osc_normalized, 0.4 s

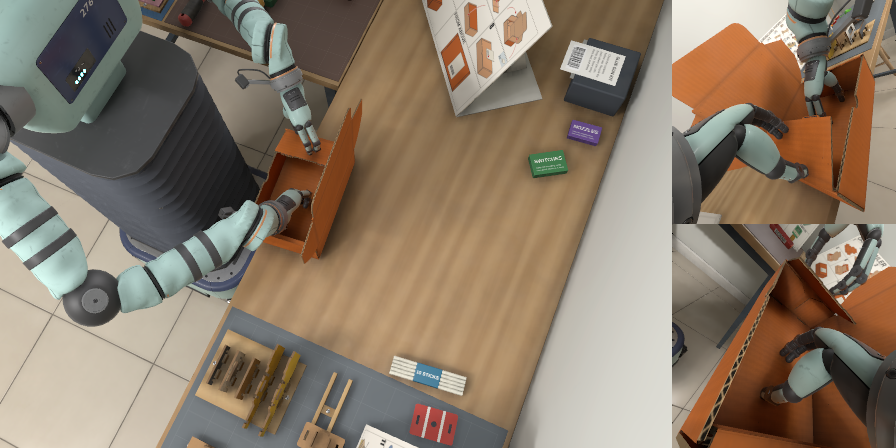R 427 -29 15, 0 0 -100, 18 98 0, 50, tips 13 8 105, 17 72 106, 3 71 105. L 402 102 100, 16 -19 -97, -80 54 -24, 51, tips 12 -7 105, 17 -71 105, 3 -70 105. Base. Camera 808 -355 1212, -23 27 -94, 90 43 -9

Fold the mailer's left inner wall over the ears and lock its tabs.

[0.000, 0.000, 0.000, 0.000, 0.000, 0.000, -0.29, 0.000, 0.000, 0.000, 0.000, 0.000, 0.000, 0.000, 0.000, 0.000, 0.014, 0.034, -0.016, 0.031, -0.046, -0.439, -0.08, 0.001, -0.001, 0.000, -0.001, -0.002, -0.001, 0.000, 0.000, -0.001, 0.000, 0.000, 0.000]
